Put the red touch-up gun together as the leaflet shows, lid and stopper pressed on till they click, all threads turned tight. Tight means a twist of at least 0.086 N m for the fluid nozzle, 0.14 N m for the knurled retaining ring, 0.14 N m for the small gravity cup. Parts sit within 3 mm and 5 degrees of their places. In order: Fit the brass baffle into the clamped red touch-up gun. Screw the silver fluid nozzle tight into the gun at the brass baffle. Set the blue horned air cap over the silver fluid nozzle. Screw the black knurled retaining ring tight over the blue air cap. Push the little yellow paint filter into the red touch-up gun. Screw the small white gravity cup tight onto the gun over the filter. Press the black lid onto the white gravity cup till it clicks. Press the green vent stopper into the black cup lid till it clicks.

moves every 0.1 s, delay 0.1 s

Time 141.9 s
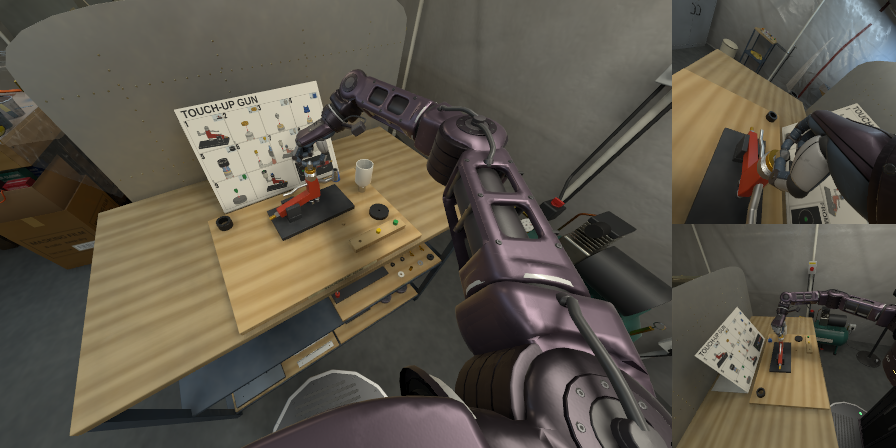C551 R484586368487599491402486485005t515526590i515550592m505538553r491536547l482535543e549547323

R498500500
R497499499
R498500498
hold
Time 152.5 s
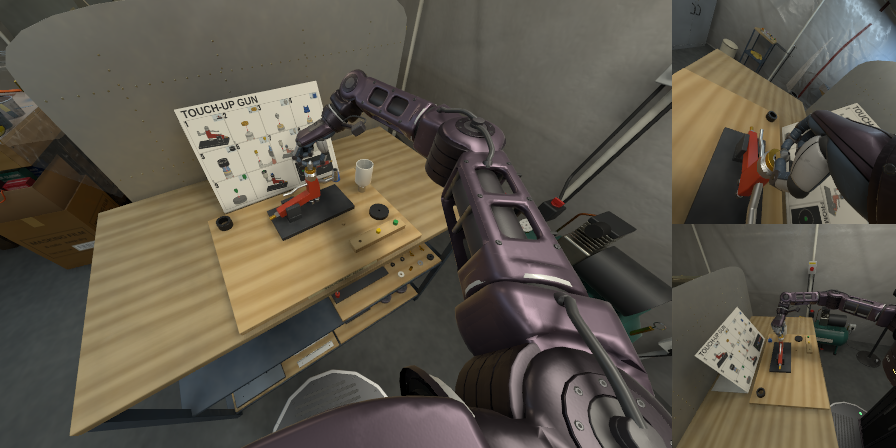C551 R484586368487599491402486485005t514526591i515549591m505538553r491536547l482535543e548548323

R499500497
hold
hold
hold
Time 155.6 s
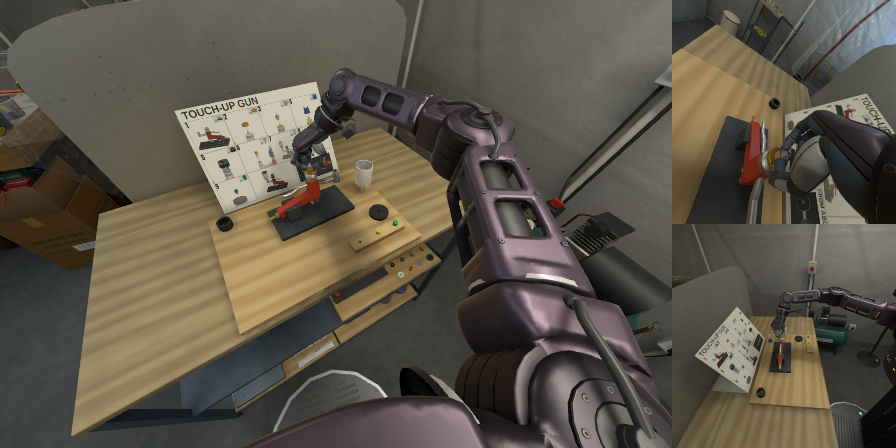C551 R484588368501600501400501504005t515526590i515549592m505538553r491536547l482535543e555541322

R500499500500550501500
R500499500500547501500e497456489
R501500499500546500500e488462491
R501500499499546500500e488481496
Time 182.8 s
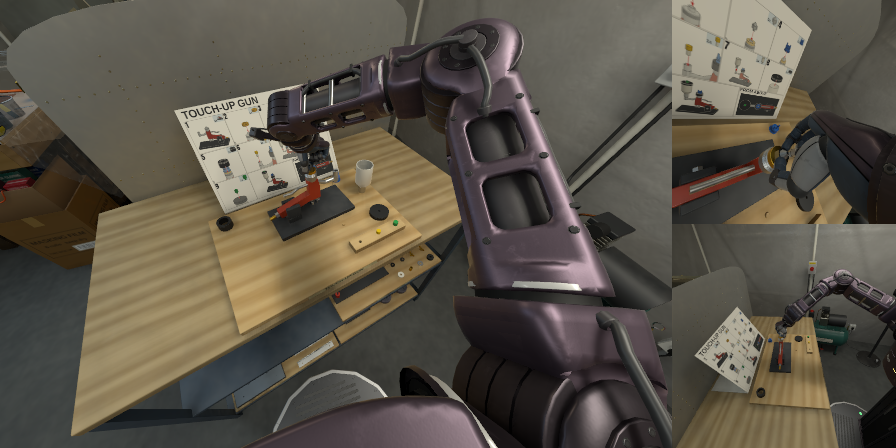C551 R485588368501600499543500590005t515527590i515550591m506538553r492534548l482535543e533521318

R499500497500538500500e458497492
R499499498500529500500
hold
hold
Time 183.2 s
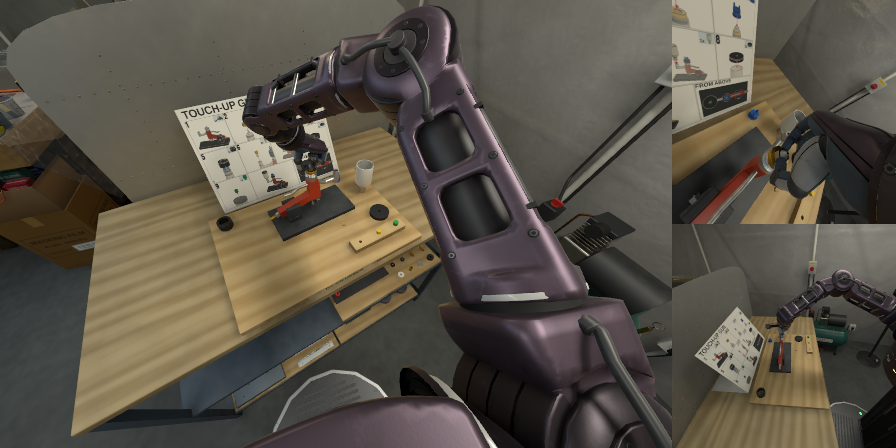C551 R485588368500600499574500568005t514526590i515550592m506538553r491535547l482535543e521521316

hold
R499500497500500500500t501509496i502490495
Rt500503499i500497499
Rt500499500i500501500
Rt500496500i500503500
Rt500494501i500505500
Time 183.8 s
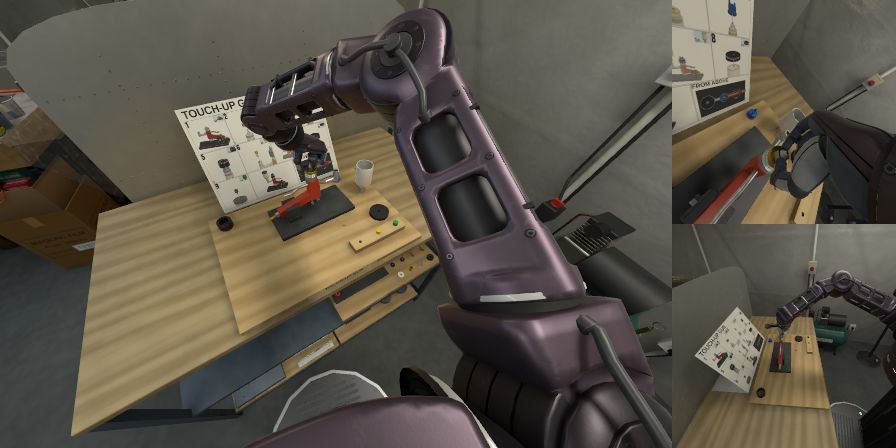C551 R485588368500600499574500567008t514524590i515553592m506538553r491535547l482535543e521521316

Rt500496500
Rt500499500i499503500
Rm500499504r500500503l500499503
R500499499501495500500m500500505r500499503
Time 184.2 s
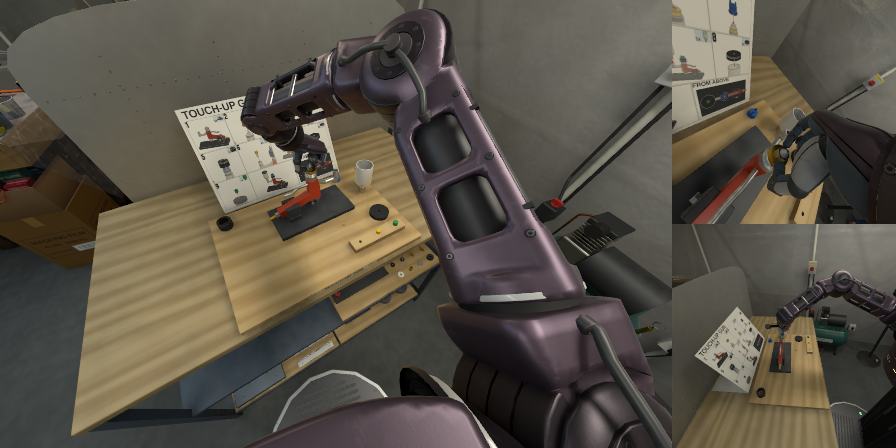C551 R485588368500600499574500568012t514522590i514556592m506537554r491535548l482534544e521521316

R500499500500475500500i500501500m500500505r501498504l501498503e519489499
R500499500500454500500m500500505r500499504l501499504
R500499499500443500500m500499504r500500504e558502507
R500499499500440501500e567521511
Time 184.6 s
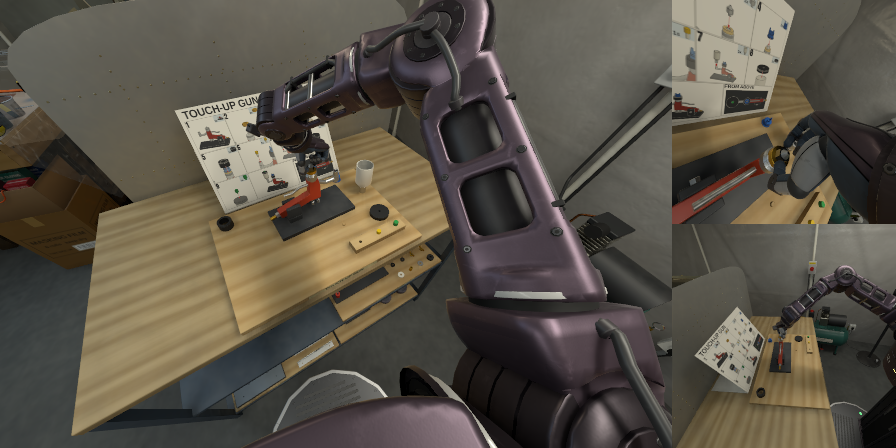C550 R485589368501600499530501595012t514522590i514557592m506537561r492534553l482533548e535519317

R500499501500440501500m500500502r500500502l500500501
R500499501500441501500l500500501
R498498499501446500500
R498498499501449501500t500501501i500498500
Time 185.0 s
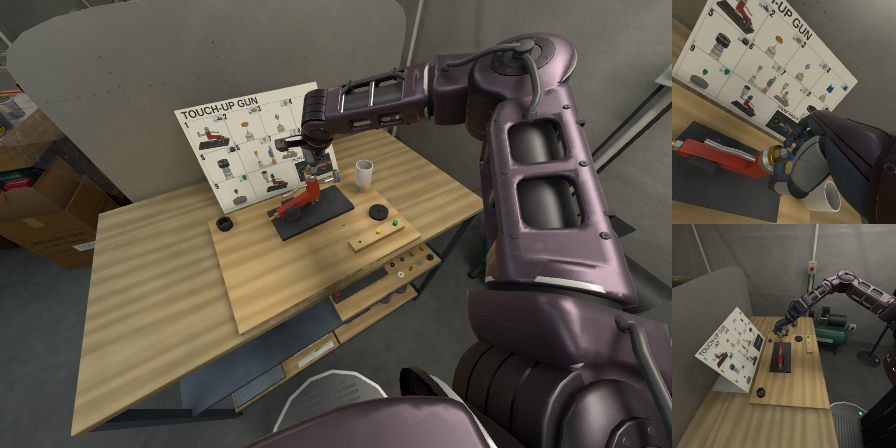C551 R485588368501600500445501584012t514522590i514557592m506537563r492534555l482533550e554527318

R499499500500452501500t501505500i501495500
R499499501500453501500i501495500e510535506
R499499500500456501500i501495500e503541507
R499500499501470501500t500497500i500495500
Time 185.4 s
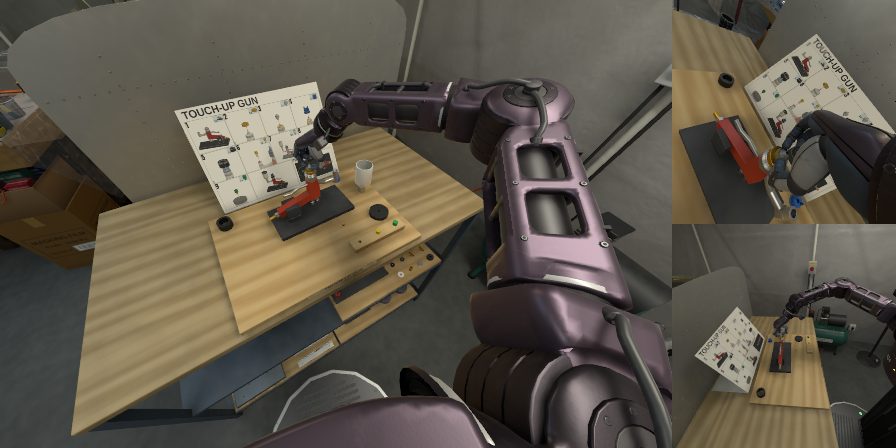C551 R484588368500600500409500542006t515526591i515552592m506537563r492534555l482533550e559539320

Ri500495500
Rt500500499i500498499
Rt500504498i501496497m500500498r500500499l500500499
Rt500508497i501494496m500500497r500500497l501500498
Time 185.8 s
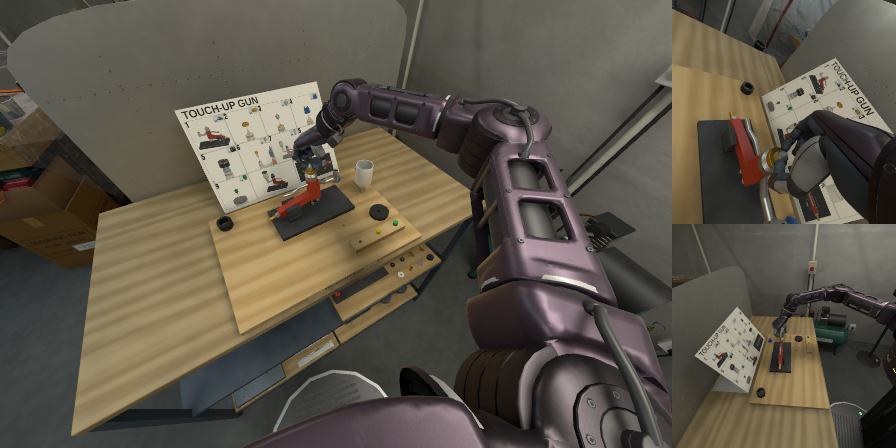C551 R485588368500600500405500532006t515525590i515550592m506537562r492534555l482533550e559542321

R501500499500507499500t501510496i502490494
R501500499500519499500t501512495i502488492m500500497l501500498
R501500499500529500500t502513495i503486492m500500497r500500498l501500498
R501500498500533500500t502513494r500500498
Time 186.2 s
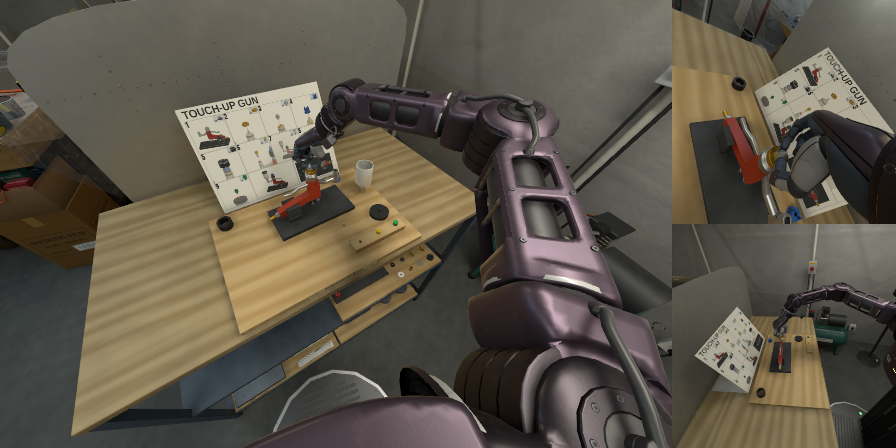C551 R485588369500600500414500551004t514526590i520549591m506537558r492534552l483533547e560539320

R500500497500534500500t502513494m500500497r500500498l500500498
R501501499500534500500i501485491r500500498l500500498
R502501499500534500500
R502501499500534500500t505513494m500500498r500500498l500501498
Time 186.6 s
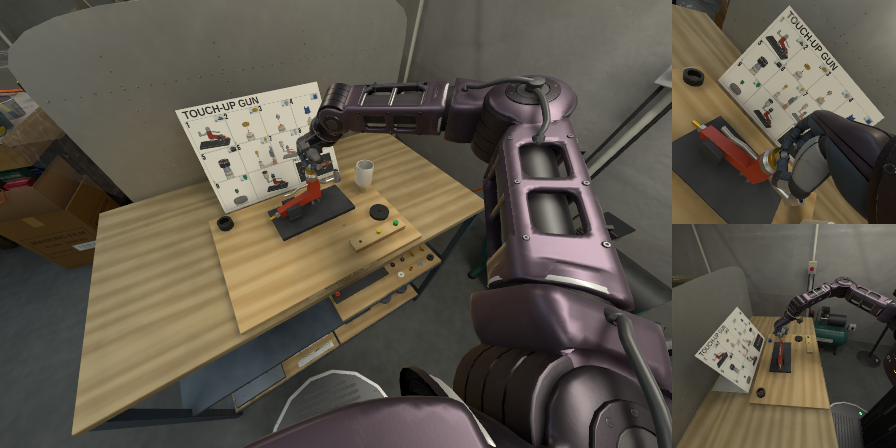C551 R485588368500600500451500587004t511527590i516550592m506537555r492533550l482533545e558533320

R502501499500534500500
R502501499500534499500e479491502
R502501499500528499500m500501498r500501499l500501499
R503501499501516499500
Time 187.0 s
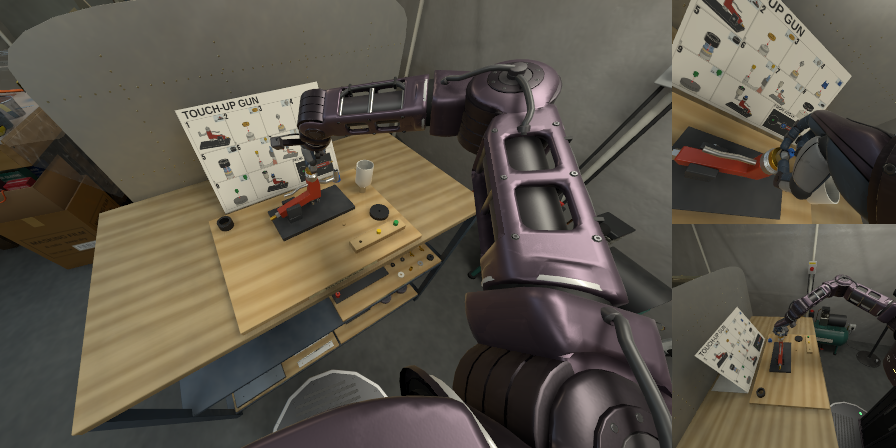C551 R485588368500600500488500599004t509527590i517550592m506537553r492534548l482534543e551530320

R503501499t509514493
hold
R503501499500501500500t510514493r500501499l500501500
Rt508510495i501488493
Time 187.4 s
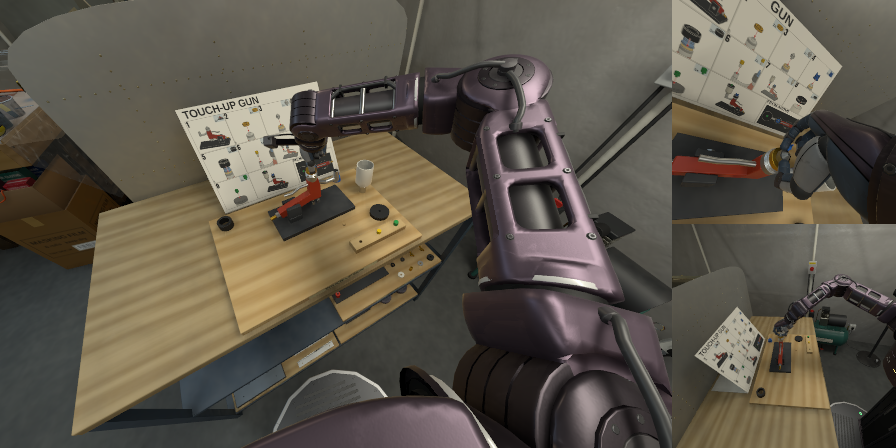C551 R485588368500600500490500599005t510527590i517550592m506538552r492535548l482535543e550530320

Rt503504499i500496498r499500500l500500499
Rt498499500i499501500r500499501l500499500
Rt497497500i498503500
Rt497494501i499505500
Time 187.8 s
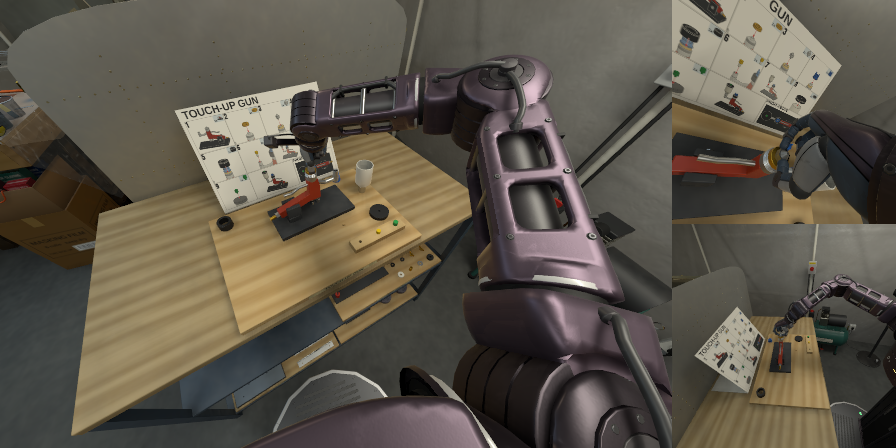C551 R485588368500600500491500600007t510525590i517552592m506538552r492534548l482534543e550530320

Rt501494500i498507499m500499504r500500503l501499502
Rt503497500m500498506l501499504
Rt505500500i498502499m500499507r500501504
R499498499m500500505r500500504
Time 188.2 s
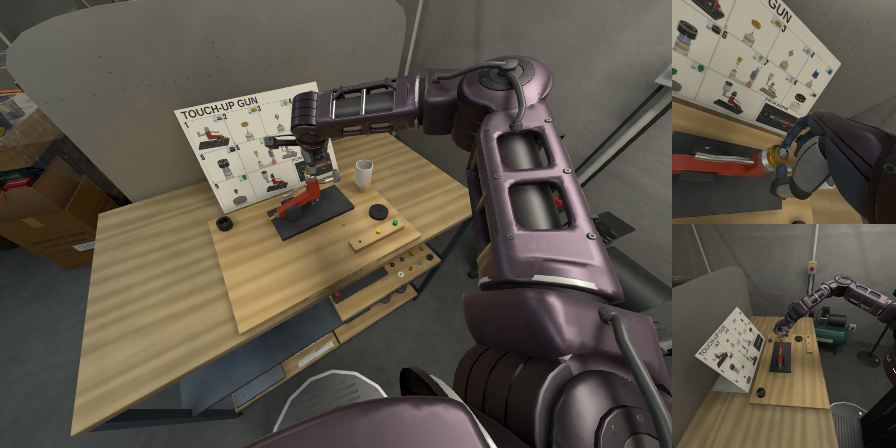C551 R485588368500600500491500600014t513521590i515558591m506536559r492534552l482533547e550530320

R499492499i499499500m500500504r500499504l500500501
R500486499l500500501
R499483498l500500501
R499484498l500500501
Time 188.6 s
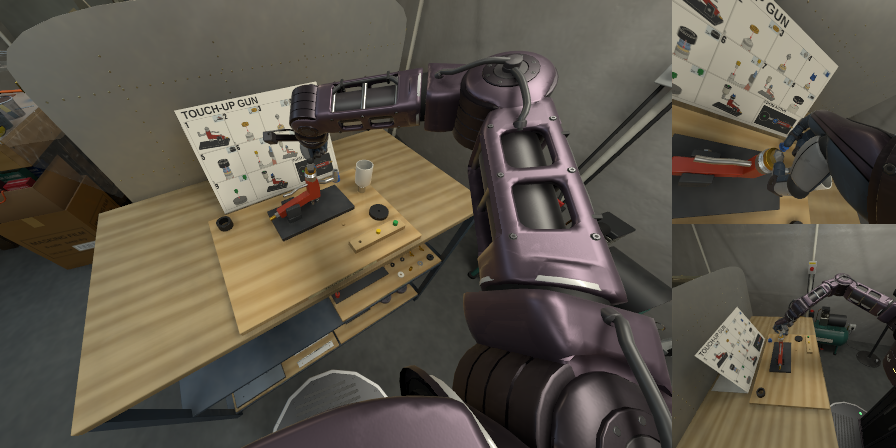C551 R485584368500600500491500600013t514521590i514557591m506536562r492533555l482533548e550528320

R499490499l500500501
Rl500500501
Rl500500501
Rl500500501
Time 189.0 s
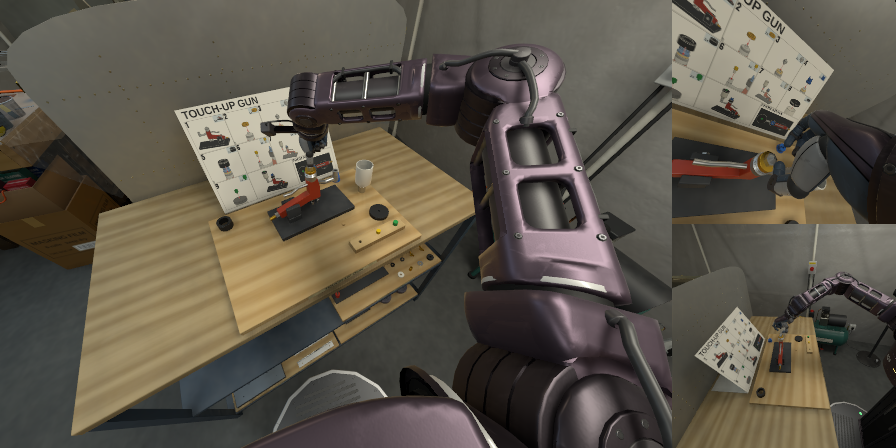C551 R485582368500600500491500600013t514521590i514557591m506536562r492533555l482533549e550527319

Rl500500501
Rt500499501i500501502m500500501
Rt501495507i500508508m499501510
Rt500483513i501519513m498511528
Rt501475512i503527510m499536540
Rt499475506i505522504m500547531
